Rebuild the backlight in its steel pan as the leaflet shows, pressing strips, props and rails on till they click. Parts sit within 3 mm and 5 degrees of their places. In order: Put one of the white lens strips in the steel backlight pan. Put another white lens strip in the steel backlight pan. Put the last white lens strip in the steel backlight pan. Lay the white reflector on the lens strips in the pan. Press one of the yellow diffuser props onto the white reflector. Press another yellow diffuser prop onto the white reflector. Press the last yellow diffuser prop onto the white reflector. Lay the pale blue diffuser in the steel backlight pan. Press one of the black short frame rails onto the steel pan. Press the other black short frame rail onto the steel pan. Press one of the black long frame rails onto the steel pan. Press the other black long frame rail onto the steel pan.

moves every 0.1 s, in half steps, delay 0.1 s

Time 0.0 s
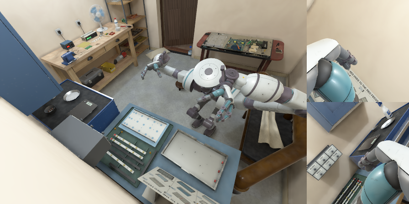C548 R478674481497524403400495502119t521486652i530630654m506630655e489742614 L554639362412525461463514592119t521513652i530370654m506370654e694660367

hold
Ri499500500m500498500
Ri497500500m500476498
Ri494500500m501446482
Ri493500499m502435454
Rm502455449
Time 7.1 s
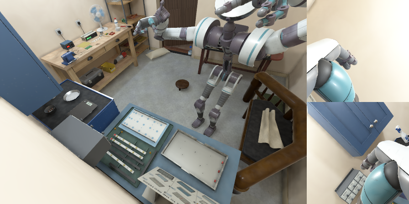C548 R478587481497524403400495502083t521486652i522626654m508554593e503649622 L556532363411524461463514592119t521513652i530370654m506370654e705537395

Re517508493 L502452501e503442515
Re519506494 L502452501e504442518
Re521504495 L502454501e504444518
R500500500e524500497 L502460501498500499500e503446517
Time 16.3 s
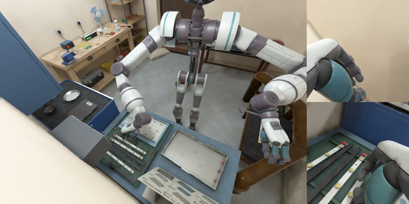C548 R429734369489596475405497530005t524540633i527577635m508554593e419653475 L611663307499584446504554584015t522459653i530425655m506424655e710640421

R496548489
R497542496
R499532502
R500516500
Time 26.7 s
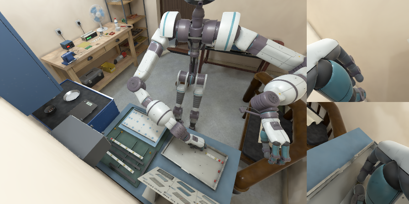C548 R553745353509599489594488469000t524546633i526574636m509555581e451667446 L611663306499584446503554584015t522459653i530425655m506424655e710640421

R499502502i500501500
Rt500495500i500502500m500500502
Rt500495500i500503500
Rt500496500m500499504
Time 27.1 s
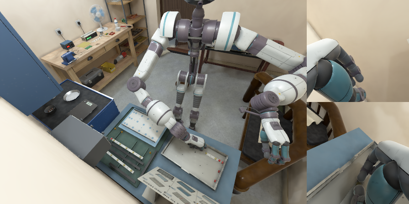C548 R553745353509599489594488469003t524542633i526577636m509555583e451667446 L611663306499584446503554584015t522459653i530425655m506424655e710640421

Rt500498500i500500499m500499507
Rm500500507
R500502500t500499500m500501506
R500492500
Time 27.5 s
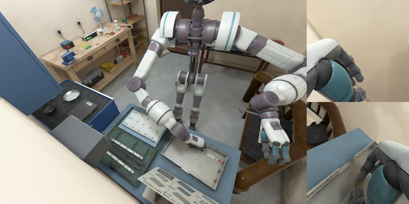C548 R553745353509599489594488469005t524540633i526577635m509554591e451667446 L611663306499584446503554584015t522459653i530425655m506424655e710640421

R500476500m500500502
R495462497499504493500
R490464497497512483500m500500501
R480476495497520474500
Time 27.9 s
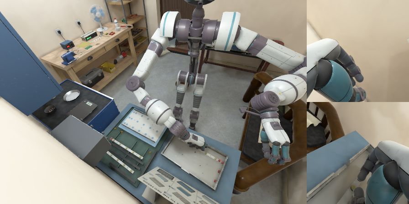C548 R552739352513598488592483466005t524540633i526577635m509554592e448666448 L611663306499584446503554584015t522459653i530425655m506424655e710640421

R475486492495526470500
R470492489494528468500
R465494489493528470500
R462488487493528470500
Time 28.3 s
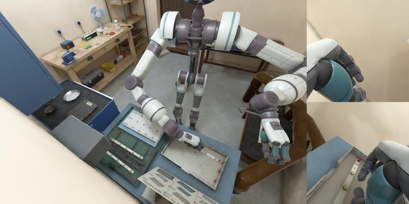C548 R547736350530593481579464451005t524540633i526577635m509554593e443673460 L611663306499584446504554584015t522459653i530425655m506424655e710640421

R458484485492530471500
R452486484491530473500
R448482483491532473500
R445480481490532475500
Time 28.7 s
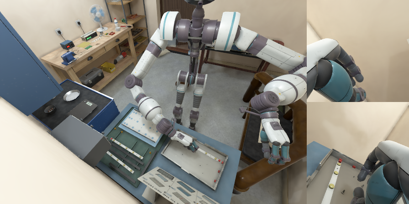C548 R538732346542585469560448439005t524540633i526577635m509554593e440679472 L611663306499584446504554584015t522459653i530425655m506424655e710640421

R442478482490534475500
R438476482492534476500
R435474483492536476500
R431472481493536478500e473490531
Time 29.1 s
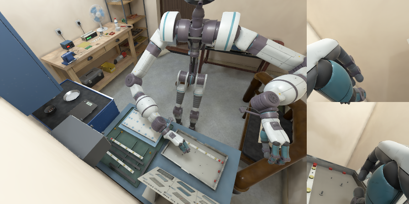C548 R526726342547576455535437431005t524540633i526577635m509554593e437683482 L611663306499584446504554584015t522459653i530425655m506424655e710640421

R429474484492536480500e459464515
R426472483492536480500e453450503
R423478483497538480500
R422478485498538481500
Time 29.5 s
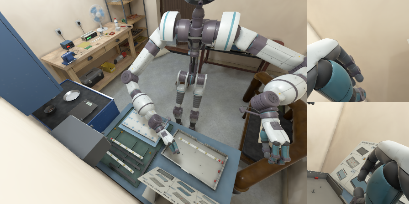C548 R511720338544567440508431428005t524540633i526577635m509554593e429675484 L611663306499584446504554584015t522459653i530425655m506424655e710640421

R421480487497538483500
R420482489499538484500e485490517
R421484491501536485500e486490515
R421484491502538483500e486488511
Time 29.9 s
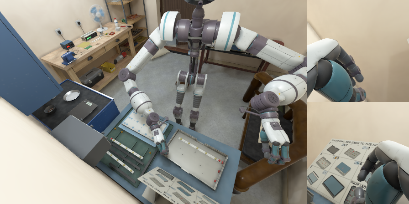C548 R495716335535562430482431430005t524540633i526577635m509554593e425672487 L611663307499584446503554584015t522459653i530425655m506424655e710640421

R423488492504538484500
R424492495505538485500
R428494497507538486500
R431500499510538485500e496494503
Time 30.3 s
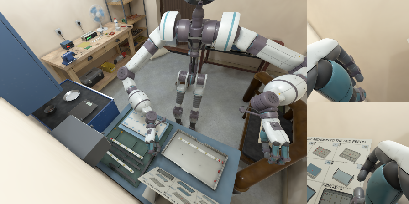C548 R479714334524561425456437435005t524540633i526577635m509554593e423671490 L611663306499584446503554584015t522459653i530425655m506424655e710640421

R432504501511536483500e496492498
R434504502513536484500e497494496
R438512507514536485500e500498496
R443512507516536486500e502500492
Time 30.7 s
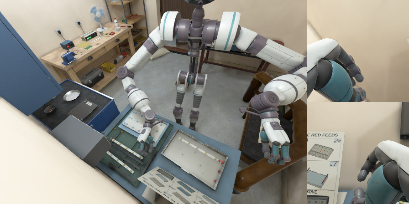C548 R465716335513566426435449444005t524540633i526577635m509554593e423670490 L611664306499584446504554584015t522459653i530425655m506424655e710640421

R444514508516536486500e503498490
R450516510519534485500
R451520513521534486500
R454520515521534486500
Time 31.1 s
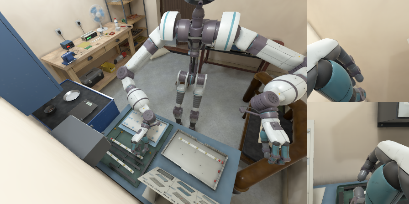C548 R454719338504573432418463456005t524540633i526577635m509554593e423670488 L611663306499584446503554584015t522459653i530425655m506424655e710640421

R458522517521534486500
R460522518521532486500e507500481
R459520519521532486500e506498479
R458520521521534486500e508500479
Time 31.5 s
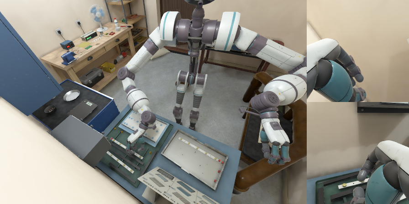C548 R445724342498581442407477472005t524540633i526577635m509554593e424670486 L611663306499584446503554584015t522459653i530425655m506424655e710640421

R461522523521534486500e514506478
R461520523522534489500e514504478
R460518525522534489500e514504476
R460516527519536489500e514504478
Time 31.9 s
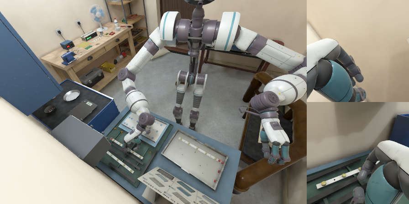C548 R437729348494589455401489492005t524540633i526577635m509554593e426671482 L611663306499584446503554584015t522459653i530425655m506424655e710640421

R460518529519536489500
R460516531518536491500
R457514532518538491500
R462520530515534492500
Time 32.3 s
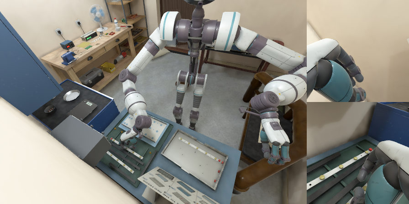C548 R428732355491594467401496516005t524540633i526577635m509554593e429672479 L611663306499584446503554584015t522459653i530425655m506424655e710640421

R469534525513528496500
R480534517510520498500
R490518506
hold
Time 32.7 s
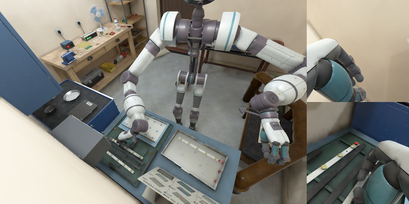C548 R424738359489596475405497530005t524540633i526577635m509554593e432674477 L611663306499584446503554584015t522459653i530425655m506424655e710640421

hold
hold
R499516502e500498500
R500530500
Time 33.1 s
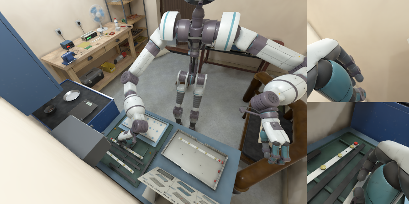C548 R424738359489596475405497530005t524540633i526577635m509554593e432674476 L611663307499584446503554584015t522459653i530425655m506424655e710640421

R500536500
R500528500498498499500
R500514500
hold
